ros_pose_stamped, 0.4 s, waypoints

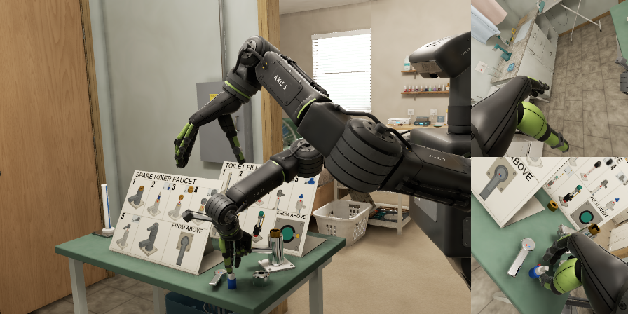R 578 -135 65, 0 0 -100, -19 -98 0, 25, tips 15 27 124, 24 67 126, 6 67 125, -10 40 66, -21 40 59. L 568 164 421, 0 0 -100, -100 0 0, 96, tips 15 12 123, 21 -106 124, 4 -106 125, -13 -107 122, -28 -104 102. Base. Camera 425 1043 572, 11 -98 -16, -99 -10 -5
right_pose: {position: {x: 0.5781, y: -0.1351, z: 0.0653}, orientation: {x: -0.995, y: 0.096, z: 0.000, w: 0.001}}
right_gripper: {position: 0.0246}
right_thumb: {thumb_x: 0.0149, thumb_y: 0.0274, thumb_z: 0.1240}
right_index: {index_x: 0.0240, index_y: 0.0666, index_z: 0.1255}
right_middle: {middle_x: 0.0060, middle_y: 0.0674, middle_z: 0.1248}
right_ring: {ring_x: -0.0098, ring_y: 0.0400, ring_z: 0.0659}
right_little: {little_x: -0.0210, little_y: 0.0395, little_z: 0.0590}
left_pose: {position: {x: 0.5685, y: 0.1638, z: 0.4210}, orientation: {x: 0.707, y: -0.707, z: -0.001, w: 0.001}}
left_gripper: {position: 0.0960}
left_thumb: {thumb_x: 0.0151, thumb_y: 0.0120, thumb_z: 0.1231}
left_index: {index_x: 0.0211, index_y: -0.1056, index_z: 0.1242}
left_middle: {middle_x: 0.0040, middle_y: -0.1062, middle_z: 0.1253}
left_ring: {ring_x: -0.0125, ring_y: -0.1069, ring_z: 0.1215}
left_little: {little_x: -0.0281, little_y: -0.1044, little_z: 0.1022}
base: {forward: 0.0000, left: 0.0000, turn_left: 0.000}

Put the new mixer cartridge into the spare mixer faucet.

right_pose: {position: {x: 0.5774, y: -0.1344, z: 0.0477}, orientation: {x: -0.995, y: 0.095, z: 0.000, w: 0.001}}
right_thumb: {thumb_x: 0.0149, thumb_y: 0.0267, thumb_z: 0.1245}
right_index: {index_x: 0.0232, index_y: 0.0668, index_z: 0.1255}
right_middle: {middle_x: 0.0060, middle_y: 0.0665, middle_z: 0.1248}
right_ring: {ring_x: -0.0098, ring_y: 0.0399, ring_z: 0.0659}
right_little: {little_x: -0.0208, little_y: 0.0395, little_z: 0.0591}
left_pose: {position: {x: 0.5685, y: 0.1638, z: 0.4209}, orientation: {x: 0.707, y: -0.707, z: -0.001, w: 0.000}}
